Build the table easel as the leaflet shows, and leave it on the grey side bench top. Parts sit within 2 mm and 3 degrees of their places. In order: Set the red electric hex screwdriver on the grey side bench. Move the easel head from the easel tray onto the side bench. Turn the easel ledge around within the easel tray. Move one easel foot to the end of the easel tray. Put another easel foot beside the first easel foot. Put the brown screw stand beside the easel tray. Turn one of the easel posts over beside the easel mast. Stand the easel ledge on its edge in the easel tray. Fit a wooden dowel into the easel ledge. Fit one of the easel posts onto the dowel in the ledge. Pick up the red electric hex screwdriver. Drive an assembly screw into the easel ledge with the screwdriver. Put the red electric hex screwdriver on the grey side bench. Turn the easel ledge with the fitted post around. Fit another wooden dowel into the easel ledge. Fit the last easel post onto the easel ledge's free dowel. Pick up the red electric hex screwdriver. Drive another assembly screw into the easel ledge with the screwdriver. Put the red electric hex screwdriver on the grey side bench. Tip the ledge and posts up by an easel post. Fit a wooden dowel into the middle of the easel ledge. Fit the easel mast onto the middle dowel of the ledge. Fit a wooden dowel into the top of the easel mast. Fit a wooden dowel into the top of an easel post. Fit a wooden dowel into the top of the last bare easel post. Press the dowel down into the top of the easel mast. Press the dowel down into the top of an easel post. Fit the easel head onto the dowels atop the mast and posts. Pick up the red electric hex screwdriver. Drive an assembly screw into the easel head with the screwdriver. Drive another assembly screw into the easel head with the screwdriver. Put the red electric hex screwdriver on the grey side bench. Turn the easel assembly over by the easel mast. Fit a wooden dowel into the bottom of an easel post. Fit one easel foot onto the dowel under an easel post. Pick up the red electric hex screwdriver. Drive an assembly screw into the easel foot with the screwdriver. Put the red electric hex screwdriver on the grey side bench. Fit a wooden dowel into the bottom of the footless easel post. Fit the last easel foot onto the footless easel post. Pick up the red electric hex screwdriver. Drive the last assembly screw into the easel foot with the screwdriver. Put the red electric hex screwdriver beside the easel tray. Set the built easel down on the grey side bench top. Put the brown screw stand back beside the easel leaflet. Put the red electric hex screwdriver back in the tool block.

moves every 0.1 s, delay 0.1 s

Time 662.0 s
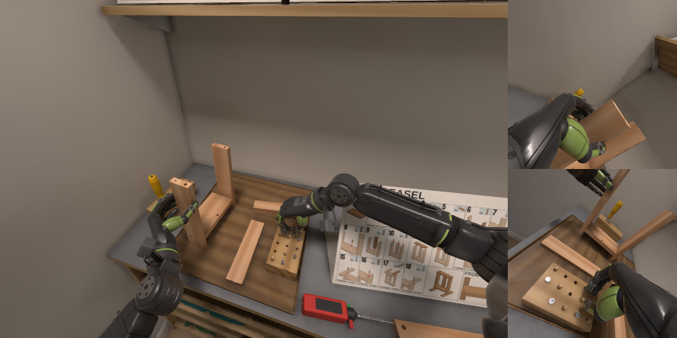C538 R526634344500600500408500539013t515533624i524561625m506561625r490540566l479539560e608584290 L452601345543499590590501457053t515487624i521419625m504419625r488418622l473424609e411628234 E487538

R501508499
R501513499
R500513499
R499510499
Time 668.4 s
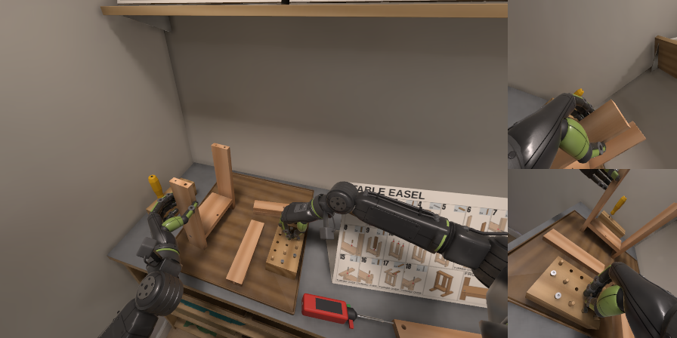C538 R527640344500600500408500539000t515540624i524550625m506555625r490541562l479540556e608586289 L452601345543499590590501457053t515487624i521419625m504419625r488418622l473424609e411628234 E487538

hold
hold
hold
hold
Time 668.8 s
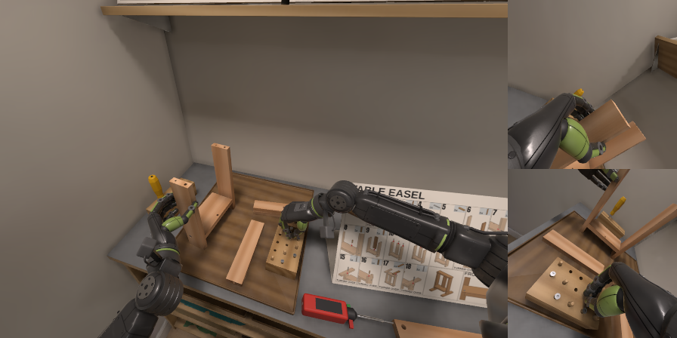C538 R527640344500600500408500539000t515540624i524550625m506555625r490541562l479540556e608586289 L452601345543499590590501457053t515487624i521419625m504419625r488418622l473424609e411628234 E487538

R499494499
R499489499
R500485499
R499483500
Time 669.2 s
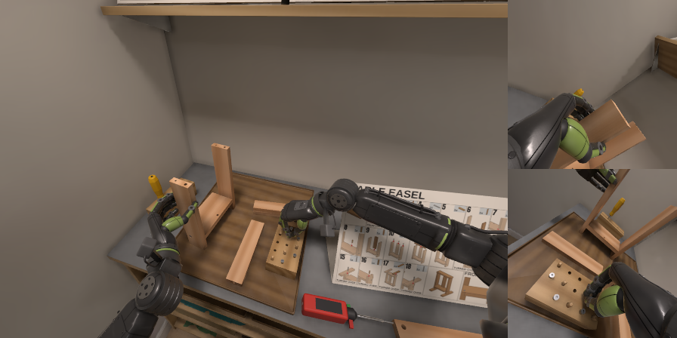C538 R527637344500600500408500539000t515540624i524550625m506555625r490541562l479540556e609585289 L452601345543499590590501457053t515487624i521419625m504419625r488418622l473424609e411628234 E487538

R492483503
R482483507
R472483511
R463483515501500500500e471503527
